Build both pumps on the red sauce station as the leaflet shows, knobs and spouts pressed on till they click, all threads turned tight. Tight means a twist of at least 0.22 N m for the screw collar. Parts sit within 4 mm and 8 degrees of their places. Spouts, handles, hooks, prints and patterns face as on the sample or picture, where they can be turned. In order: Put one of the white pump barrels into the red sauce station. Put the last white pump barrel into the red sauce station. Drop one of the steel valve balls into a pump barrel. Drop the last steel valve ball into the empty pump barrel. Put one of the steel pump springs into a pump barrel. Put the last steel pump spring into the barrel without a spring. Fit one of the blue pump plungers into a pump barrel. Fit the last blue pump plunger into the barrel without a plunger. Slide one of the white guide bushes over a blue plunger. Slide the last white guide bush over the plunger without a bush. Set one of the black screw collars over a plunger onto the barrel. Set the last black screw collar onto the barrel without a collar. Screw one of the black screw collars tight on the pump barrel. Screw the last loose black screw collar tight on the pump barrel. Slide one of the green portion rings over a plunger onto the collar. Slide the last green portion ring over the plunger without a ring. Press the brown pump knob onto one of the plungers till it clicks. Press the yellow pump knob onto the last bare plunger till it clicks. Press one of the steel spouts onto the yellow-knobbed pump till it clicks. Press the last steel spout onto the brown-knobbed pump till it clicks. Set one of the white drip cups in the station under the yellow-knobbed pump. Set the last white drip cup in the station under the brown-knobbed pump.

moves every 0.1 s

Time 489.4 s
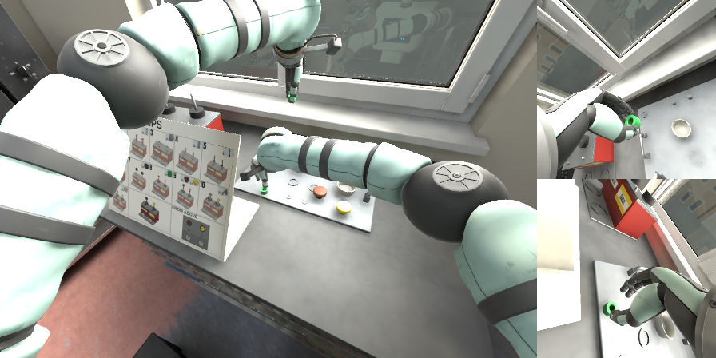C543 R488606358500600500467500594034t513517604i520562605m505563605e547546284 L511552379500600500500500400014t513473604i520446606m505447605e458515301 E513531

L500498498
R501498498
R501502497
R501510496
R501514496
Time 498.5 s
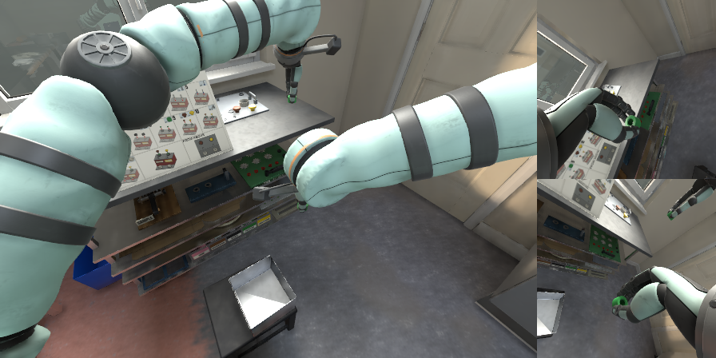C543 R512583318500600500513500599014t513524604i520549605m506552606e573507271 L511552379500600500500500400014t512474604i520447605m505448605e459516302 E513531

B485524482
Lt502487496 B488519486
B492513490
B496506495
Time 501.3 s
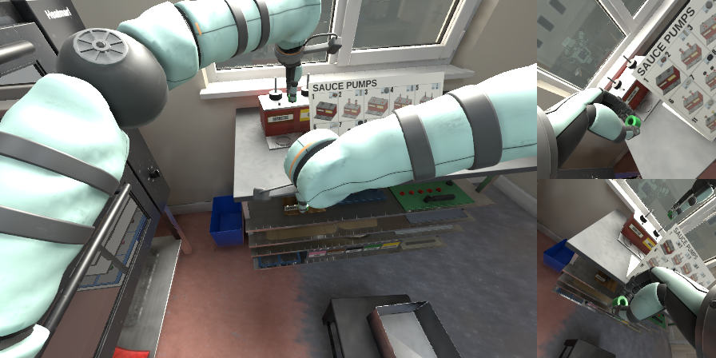C543 R513583317500600500513500599014t513524604i520549605m506551605e575507270 L511551379501600500500500400014t512474605i520447606m505448605e460515301 E513531

B499523523
B500512511
B502503503
B508500500
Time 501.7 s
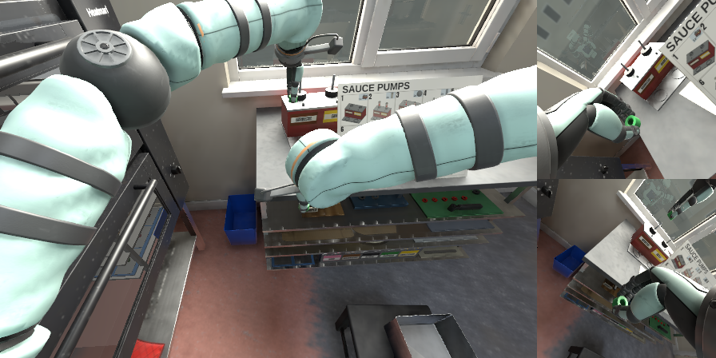C543 R513583317500600500513500599014t513524604i520549605m506551605e575507271 L512551379501600500500500400014t512474605i520447606m505448605e460515301 E513531

B517501500
B525503501
B532504501
B539505502
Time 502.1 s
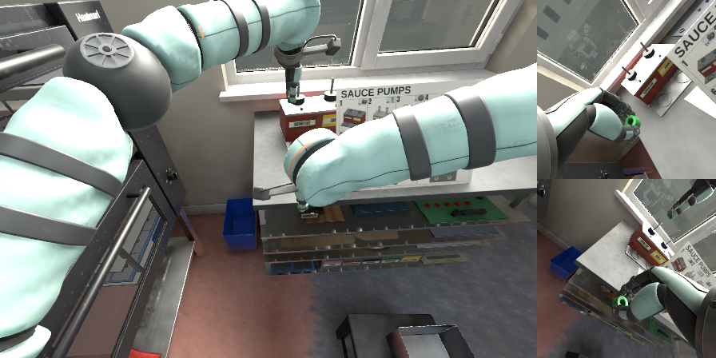C543 R512583318500600500513500599014t513524604i520549605m506551605e573508274 L511552380500600500500500400014t512474605i520447606m505448605e459516305 E513531

B546505502
B551505502
B554506503
B558507503
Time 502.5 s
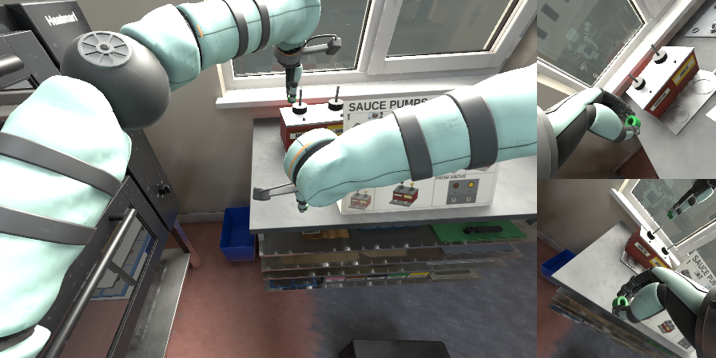C543 R512583318500600500513500599014t513524604i520549605m506551605e573507271 L511552379500600500500500400014t512474605i520447606m505448605e458516302 E513531

B560507503
B560507503
B558507503
B557507503
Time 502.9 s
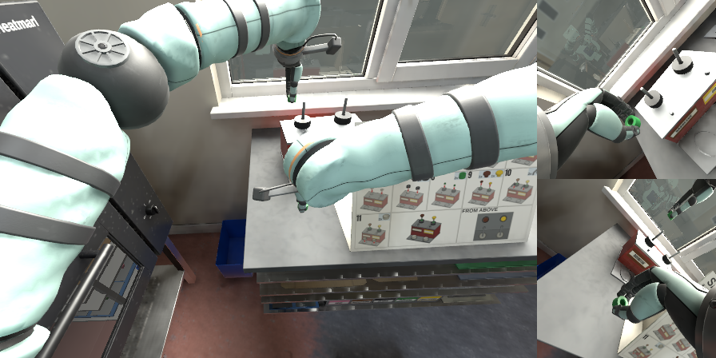C543 R512583317500600500513500599014t513524604i520549605m506551605e573507270 L511552379500600500500500400014t512474605i520447606m505448605e458515301 E513531

B554507503
B550506503
B546505502
B540504502
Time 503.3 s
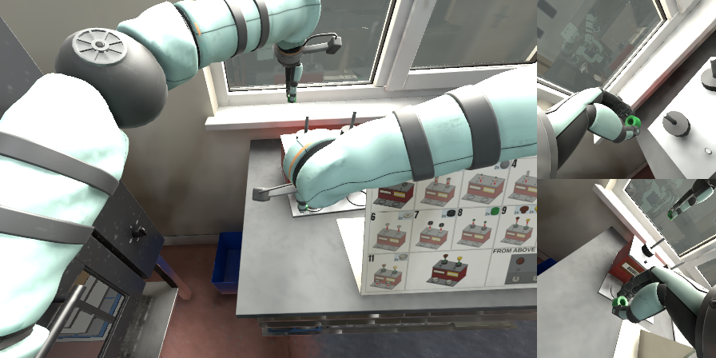C543 R512583317500600500513500599014t513524604i520549605m506551605e573507272 L511552379500600500500500400014t512474605i520447606m505448605e458515303 E513531

B532504502
B524503501
B516502501
B508501501
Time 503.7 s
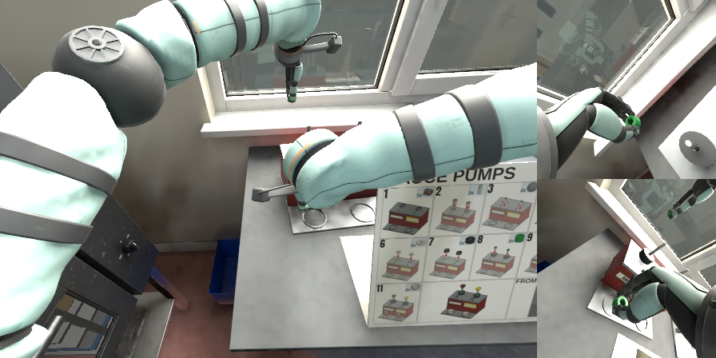C543 R512583316500600500513500599014t513524604i520549605m506551605e573506270 L511551378500600500500500400014t512474605i520447606m505448605e458514300 E513531

hold
hold
hold
hold
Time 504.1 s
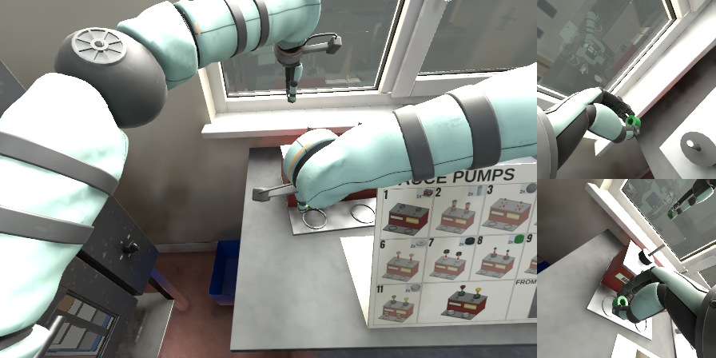C543 R512583317500600500513500599014t513524604i520549605m506551605e573507271 L511551379500600500500500400014t512474605i520447606m505448605e458515301 E513531

hold
hold
hold
hold
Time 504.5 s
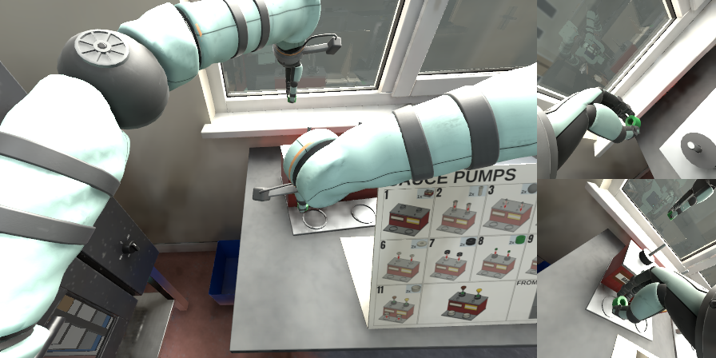C543 R512583317500600500513500599014t513524604i520549605m506551605e573507271 L511552379500600500500500400014t512474605i520447606m505448605e458515301 E513531

hold
L500499497
L505502491
L510503483
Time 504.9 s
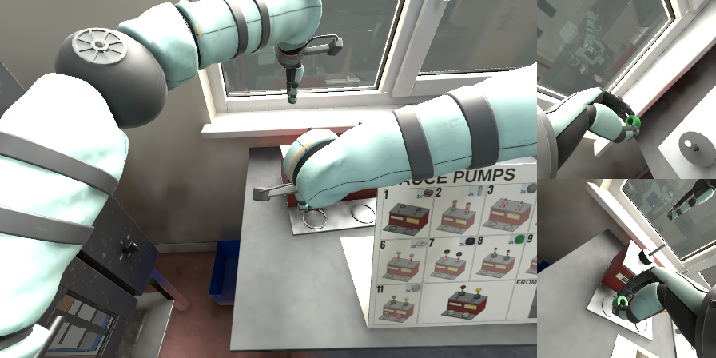C543 R512583317500600500513500599014t513524604i520549605m506551605e573507271 L512552377500600500500500400014t512474605i520447606m505448605e458515301 E513531

L514505475
L518506471501500500500
L517505474t503487496i499509497m500504499
L512504481
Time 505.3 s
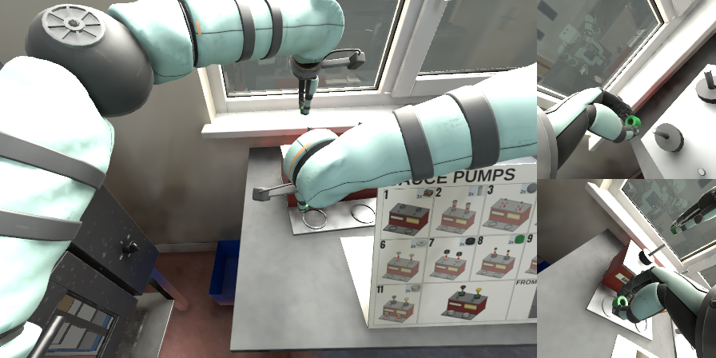C543 R512583317500600500513500599014t513524604i520549605m506551605e573507271 L518555368500600501500501400014t512474605i520447606m505448605e457510299 E513531

L506502489
hold
hold
hold
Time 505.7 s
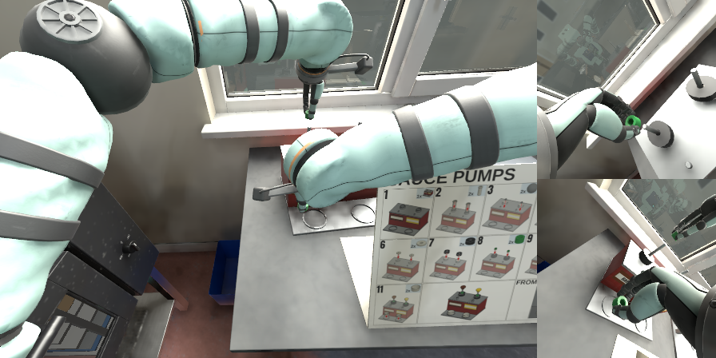C543 R512583317500600500513500599014t513524604i520549605m506551605e573507271 L520556365500600501500501400014t513474605i520447605m505448605e457510299 E513531

hold
hold
L500499499
hold
hold
L500498499
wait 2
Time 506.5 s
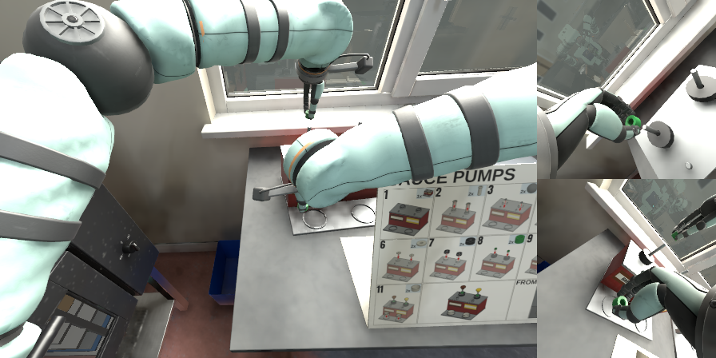C543 R512583317500600500513500599014t513524604i520549605m506551605e573507271 L520556365500600501500501400014t513474605i520447605m505448605e457510299 E513531

L500506499
L500513499
Rt499515496i499496499m499493498 L500514499
L500512498
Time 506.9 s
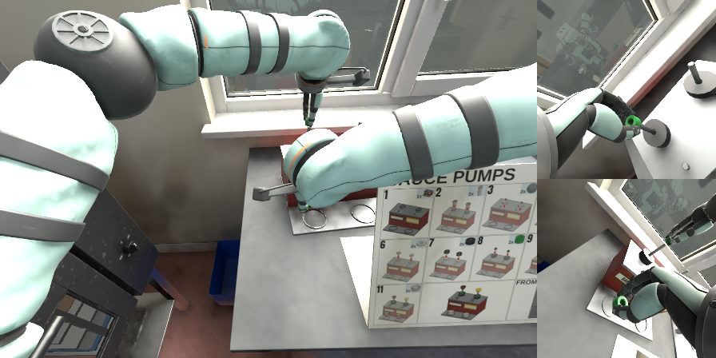C543 R512583317500600500513500599014t513525604i520550605m505552606e573507271 L521562365500600501500501400014t513474605i520447605m505448605e457512300 E513531

L499512498
L499515498
Rt500513496i499494498m500491496 L499521498e502508503
L499525499
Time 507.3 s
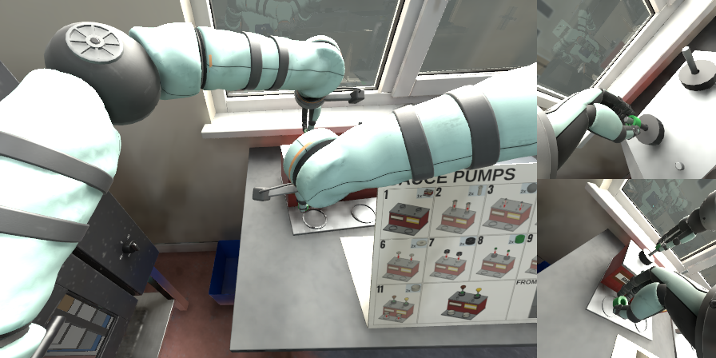C543 R512583317500600500513500599014t512526604i520550605m505552606e573507271 L520570365500600501500501400014t513474605i520447605m505448605e457514301 E513531

L500522499t501487496
L500516499t500490497i499507498m500503499
L499508498t500497499i500502499m500501499
Lt500501500i500499500m500499500
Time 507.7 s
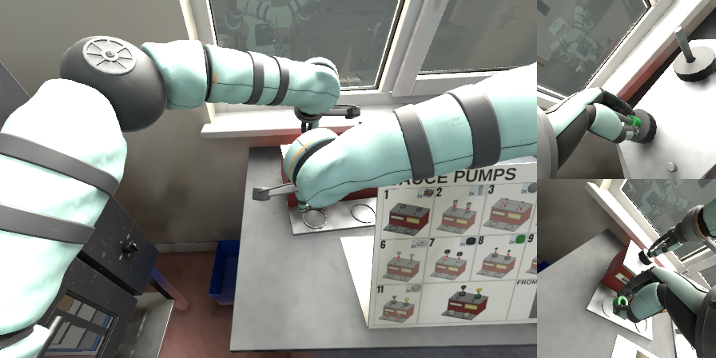C543 R512583317500600500513500599014t512525604i520550605m505552606e573507271 L520576365500600501500501400015t512475605i520447605m505448605e457517302 E513531

Lt501501500i500498500m500499500
Lt501502500i500498500m500498500
L500498499t501502500i500498500m500497500
Lt500506500i500495500m500494500
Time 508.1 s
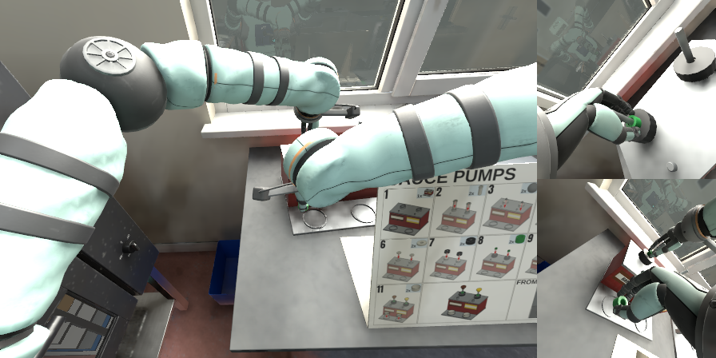C543 R512583317500600500513500599014t512525604i520550605m505552606e573507271 L520576365500600501500501400020t513477605i521444605m505445605e457517302 E513531

Li499495500m500494500
hold
hold
Li500499500
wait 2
Rt501513496
